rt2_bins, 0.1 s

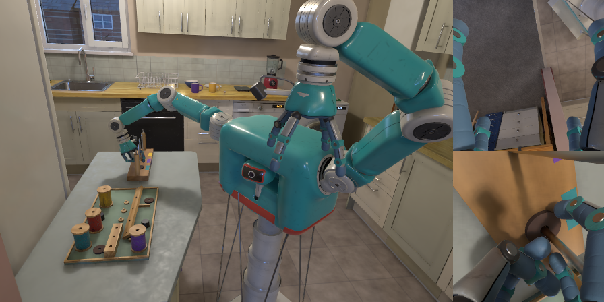R 268 -669 47, -23 29 -93, 16 95 26, 3, tips 0 24 84, 40 0 123, 0 40 123, 14 0 98. L 374 339 504, 0 0 -100, 0 -100 0, 126, tips 0 73 123, 73 0 123, 0 -73 123, -73 0 123. Base. Camera 783 601 703, -61 -69 -39, -76 64 5

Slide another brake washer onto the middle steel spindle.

0 128 128 135 128 128 128 249 128 128 128 128 128 128 128 128 128 128 128 128 128 128 128 128 128 128 0 128 128 128 128 128 128 128 128 128 128 128 128 128 128 128
